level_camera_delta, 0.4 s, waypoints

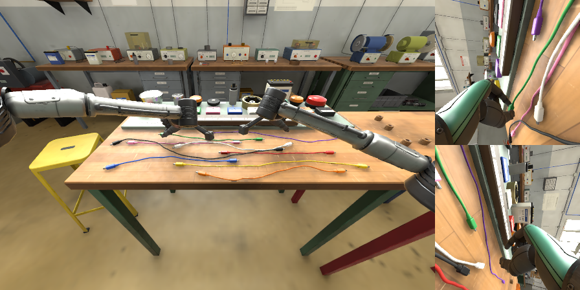R 250 293 461, 71 70 9, -7 -6 100, 10, tips 15 29 124, 15 64 125, 6 44 74, -10 40 66, -22 39 59. L -203 324 463, -71 70 5, -2 6 -100, 1, tips 15 -35 124, 16 -58 125, 6 -44 67, -10 -41 60, -21 -40 54. Base. Head 0 27. Camera 1221, 0 64 77, 100 0 0

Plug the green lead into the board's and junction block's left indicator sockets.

R497501500500500500501t500500500i500500500m500500499r500500500l501501499 L501498501501500497499t501495499i501504499m500500500r500500500l501500501 B500500500
